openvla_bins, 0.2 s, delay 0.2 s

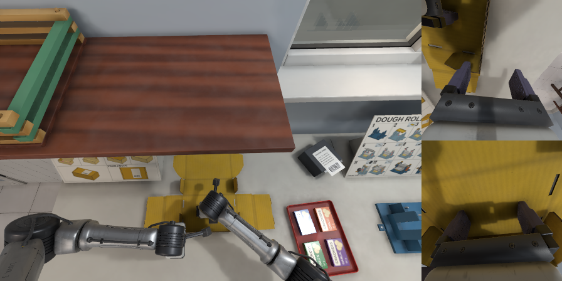R 7 289 787, 0 45 89, 100 -4 2, 93. L -110 348 685, 0 45 89, 4 89 -45, 76. Base. Head 0 63. Camera 847, 0 -45 -89

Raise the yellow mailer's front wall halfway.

128 128 128 128 128 128 253 127 110 121 128 128 128 208 128 128 128 128 128
